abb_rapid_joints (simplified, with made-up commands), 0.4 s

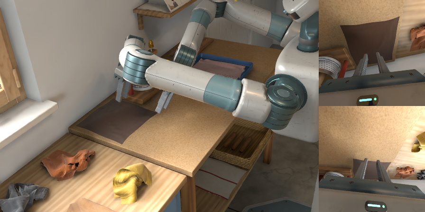R joints 110 0 -104 106 -100 73 -70, 557 136 117, 41 8 -91, 1 100 10, 35. L joints 108 21 -113 83 90 -71 60, 760 133 115, 32 9 -94, 2 99 10, 33. Torso joints 600. Base. Camera -195 1256 990, 47 -70 -54, -85 -52 -7
T_ROB_R: MoveAbsJ [109.7,0.3,-104.3,106.0,-100.1,72.9,-69.5], v10, fine, tool0;
T_ROB_R: g_MoveTo 34.9;
T_ROB_L: MoveAbsJ [108.1,21.1,-113.2,82.9,89.8,-71.3,59.7], v10, fine, tool0;
T_ROB_L: g_MoveTo 32.7;
Set_torso [599.8];
Set_base [0.0,0.0,0.0];

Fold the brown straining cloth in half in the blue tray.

T_ROB_R: MoveAbsJ [106.5,-5.6,-107.6,88.6,-97.8,72.6,-80.8], v200, fine, tool0;
T_ROB_L: MoveAbsJ [101.6,19.2,-110.1,65.5,92.9,-67.5,44.3], v200, fine, tool0;
Set_base [0.1,-0.1,0.0];
